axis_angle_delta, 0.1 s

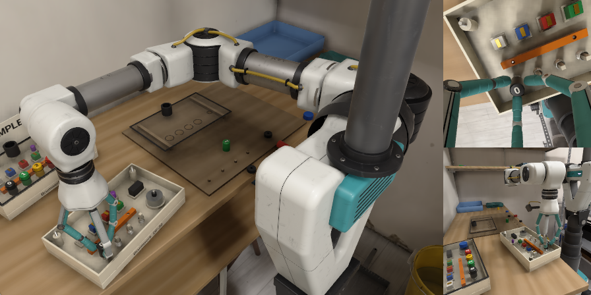R 372 213 60, -2 0 -100, -64 -77 1, 23, tips 0 -17 199, 15 9 199, -17 10 199. Base. Camera -127 376 711, 54 -55 -64, -71 -70 0

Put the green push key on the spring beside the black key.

position: 0.0 0.0 0.0; gripper: 3.4; thumb: 0.0 -0.6 0.0; index: 0.5 0.2 0.0; middle: -0.5 0.3 0.0
base: 0.0 0.0 0.0
